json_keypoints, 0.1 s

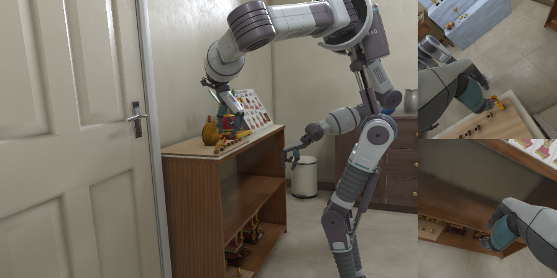R 358 -262 622, 11 16 -98, 98 -15 8, 15, tips 21 33 153, 23 82 155, 9 54 93. L 453 354 925, 31 0 -95, 95 -3 31, 16, tips 21 -33 153, 23 -83 155, 9 -54 93. Base. Camera -133 1552 1119, 48 -86 -16, -87 -48 -6
{"right": {"points": [345.0, -280.8, 739.4, 340.8, -259.0, 620.1, 375.1, -264.4, 623.0], "thumb": [21.3, 33.2, 153.4], "index": [22.8, 82.4, 154.9], "middle": [8.9, 54.5, 92.5]}, "left": {"points": [415.2, 354.2, 1039.4, 469.7, 353.5, 931.0, 435.9, 354.7, 919.9], "thumb": [21.5, -32.6, 153.1], "index": [23.0, -83.1, 154.8], "middle": [8.9, -54.0, 93.2]}, "base": [0.0, 0.0, 0.000]}

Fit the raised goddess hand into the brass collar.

{"right": {"points": [345.4, -280.8, 739.2, 341.0, -259.0, 620.0, 375.6, -264.4, 622.9], "thumb": [21.7, 33.7, 152.6], "index": [22.6, 82.4, 154.2], "middle": [8.9, 54.4, 92.5]}, "left": {"points": [423.0, 354.3, 1015.4, 477.9, 353.7, 907.2, 443.8, 354.9, 895.9], "thumb": [21.3, -32.7, 153.1], "index": [22.6, -83.0, 154.9], "middle": [8.8, -54.0, 93.3]}, "base": [0.0, -0.1, 0.000]}
